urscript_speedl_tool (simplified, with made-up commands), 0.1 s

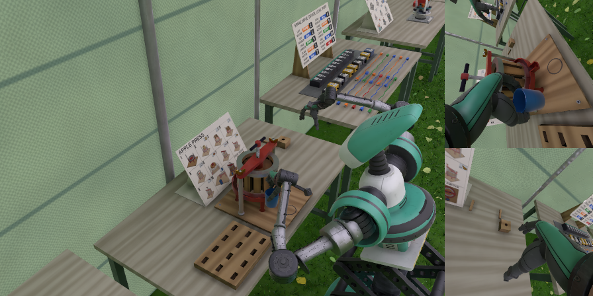R 394 1089 1771, 0 100 0, -50 0 87, 96, tips 15 -12 123, 24 106 124, 6 106 125, -10 40 66, -22 39 59. L 158 1136 1298, -44 89 13, -30 0 -95, 49, tips 15 -11 124, 24 -76 125, 6 -74 125, -10 -42 56, -22 -41 51. Base. Camera 1309, -2 57 82, 100 4 0

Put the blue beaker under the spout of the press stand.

right: speedl(in_tool([0.000, 0.000, 0.000, 0.00, 0.00, 0.00]), a=5)
right: rq_move(0)
right: set_thumb([0.000, 0.000, 0.000])
right: set_index([0.000, 0.000, 0.000])
right: set_middle([0.000, 0.000, 0.000])
right: set_ring([0.000, 0.000, 0.000])
right: set_little([0.000, 0.000, 0.000])
left: speedl(in_tool([0.140, -0.183, -0.070, 0.25, 0.00, 0.51]), a=5)
left: rq_move(164)
left: set_thumb([0.000, 0.000, 0.000])
left: set_index([0.000, 0.000, 0.000])
left: set_middle([0.000, 0.000, 0.000])
left: set_ring([0.000, 0.000, 0.000])
left: set_little([0.000, 0.000, 0.000])
set_base([0.000, 0.000, 0.00])
